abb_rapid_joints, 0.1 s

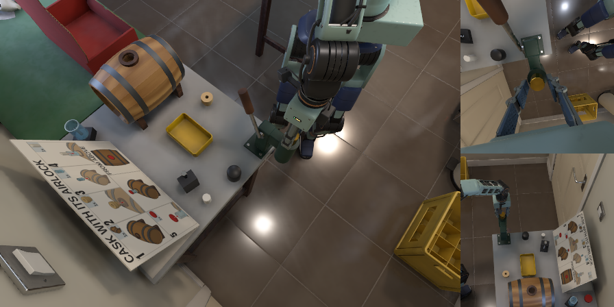R joints 55 35 41 113 -32 44 -56, 443 -160 990, 0 0 -100, -88 48 1, 46. Torso joints 445. Camera 765 -282 1610, -37 -5 -93, -14 99 0
MoveAbsJ [54.6,34.6,41.5,113.4,-32.3,44.4,-55.7], vmax, fine, tool0;
g_MoveTo 46.2;
Set_torso [444.5];

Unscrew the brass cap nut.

MoveAbsJ [49.7,32.3,34.8,113.5,-26.5,42.4,-34.5], vmax, fine, tool0;
